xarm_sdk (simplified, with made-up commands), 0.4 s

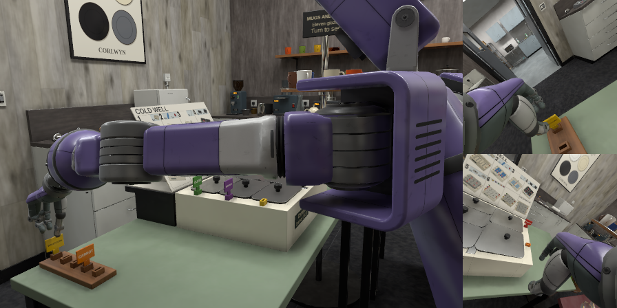R 434 -402 243, 17 -2 -99, 98 -9 17, 32, tips 16 15 124, 15 80 125, 6 44 75, -10 40 66. L 732 439 94, 11 5 -99, -92 -37 -12, 29, tips 15 -25 125, 24 -68 126, 6 -69 126, -10 -40 66. Base. Camera -158 569 426, 77 -61 -19, -63 -78 -2
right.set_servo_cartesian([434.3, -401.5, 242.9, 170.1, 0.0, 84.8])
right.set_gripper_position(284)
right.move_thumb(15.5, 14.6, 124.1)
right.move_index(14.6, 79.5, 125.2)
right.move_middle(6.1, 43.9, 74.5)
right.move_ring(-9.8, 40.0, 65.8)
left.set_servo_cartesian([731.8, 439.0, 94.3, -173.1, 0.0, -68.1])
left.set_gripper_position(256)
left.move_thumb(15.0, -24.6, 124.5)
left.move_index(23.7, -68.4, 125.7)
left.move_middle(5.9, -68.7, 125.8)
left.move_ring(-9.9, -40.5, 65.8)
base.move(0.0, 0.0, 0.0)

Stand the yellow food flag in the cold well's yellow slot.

right.set_servo_cartesian([434.5, -401.4, 242.8, 170.1, 0.0, 84.8])
right.set_gripper_position(283)
right.move_thumb(15.6, 15.0, 124.1)
right.move_index(14.6, 79.7, 125.2)
right.move_middle(6.1, 44.0, 73.7)
right.move_ring(-9.8, 40.8, 65.0)
left.set_servo_cartesian([730.5, 437.0, 69.0, -173.1, 0.0, -68.9])
left.set_gripper_position(118)
left.move_thumb(15.1, -30.8, 124.5)
left.move_index(23.7, -58.8, 125.7)
left.move_middle(5.9, -59.1, 125.8)
left.move_ring(-9.9, -40.9, 65.5)
base.move(0.1, -0.1, 0.0)
